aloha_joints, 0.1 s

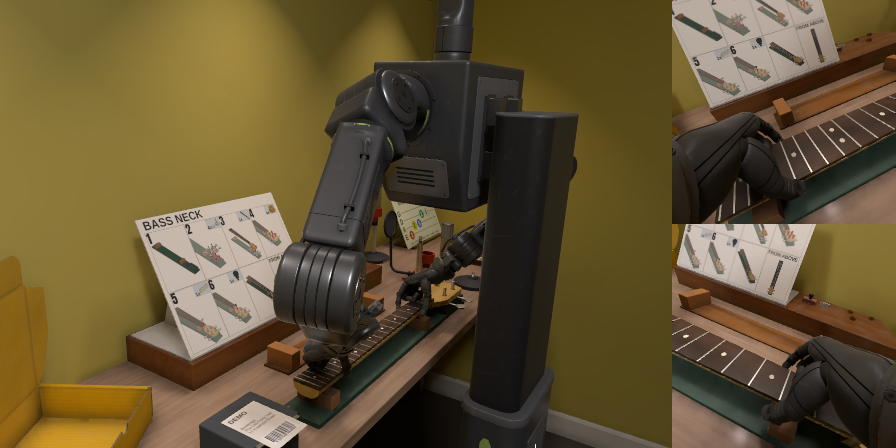R joints -43 61 -27 116 -39 -14 110, 211 -226 5, -2 44 -90, 100 5 0, 35, tips 13 6 105, 13 72 105, 6 36 60, -8 34 53, -18 34 47. L joints -27 52 -52 121 -42 -37 109, 197 127 5, 2 -44 -90, -100 -5 0, 34, tips 12 -7 104, 12 -70 105, 5 -38 53, -8 -36 47, -18 -35 43. Torso joints 903. Base. Camera -350 892 525, 56 -79 -24, -81 -59 3
[-0.469, 0.908, -0.915, 2.109, -0.737, -0.638, 1.902, 0.43, 0.012, -0.007, 0.104, 0.012, -0.070, 0.105, 0.005, -0.038, 0.053, -0.008, -0.036, 0.047, -0.018, -0.035, 0.043, -0.742, 1.060, -0.478, 2.032, -0.679, -0.243, 1.912, 0.44, 0.013, 0.006, 0.105, 0.013, 0.072, 0.105, 0.006, 0.036, 0.060, -0.008, 0.034, 0.053, -0.018, 0.034, 0.047, 0.903, 0.000, 0.000, 0.000]

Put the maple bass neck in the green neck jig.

[-0.469, 0.908, -0.915, 2.109, -0.738, -0.639, 1.903, 0.24, 0.013, -0.023, 0.103, 0.013, -0.056, 0.104, 0.005, -0.038, 0.053, -0.008, -0.036, 0.047, -0.018, -0.035, 0.043, -0.742, 1.060, -0.478, 2.033, -0.680, -0.243, 1.912, 0.43, 0.013, 0.007, 0.105, 0.012, 0.072, 0.105, 0.006, 0.037, 0.063, -0.008, 0.034, 0.055, -0.018, 0.033, 0.050, 0.903, 0.000, 0.000, 0.000]
